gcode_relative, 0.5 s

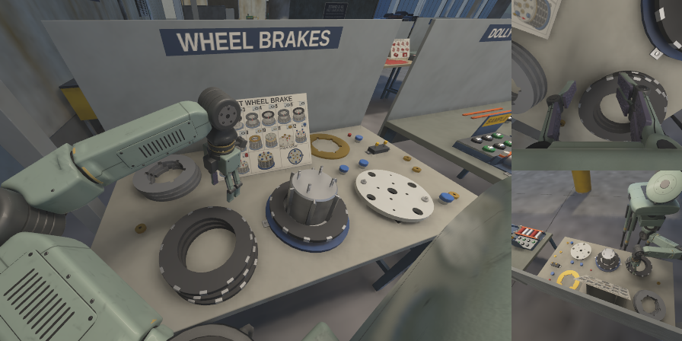R 600 -187 119, 11 3 -99, -96 -27 -11, 68. Base. Head -34 40. Camera 226 -48 508, 63 -43 -64, -56 -83 0

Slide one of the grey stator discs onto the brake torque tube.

G91 G1 X125.7 Y43.7 Z-18.1 A-0.2 B0.0 C12.0 S68.4
